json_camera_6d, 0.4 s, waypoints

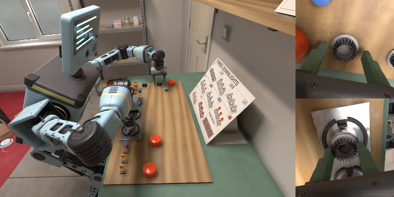R -95 122 827, 8 82 57, -100 10 0, 41. L 88 -119 1217, 7 81 58, -100 4 6, 62. Base. Camera 643, -8 -82 -57
{"right": {"position": [-0.095, 0.122, 0.827], "rotation": [0.057, 0.570, -0.819, -0.995, 0.097, -0.002], "gripper": 0.041}, "left": {"position": [0.088, -0.119, 1.217], "rotation": [-0.027, 0.580, -0.815, -0.997, 0.041, 0.062], "gripper": 0.062}, "base": [0.000, 0.000, 0.000]}

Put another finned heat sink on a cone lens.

{"right": {"position": [-0.095, 0.128, 0.831], "rotation": [0.058, 0.569, -0.820, -0.995, 0.098, -0.002], "gripper": 0.001}, "left": {"position": [0.088, -0.116, 1.219], "rotation": [-0.021, 0.583, -0.812, -0.997, 0.048, 0.060], "gripper": 0.062}, "base": [0.000, 0.000, 0.000]}
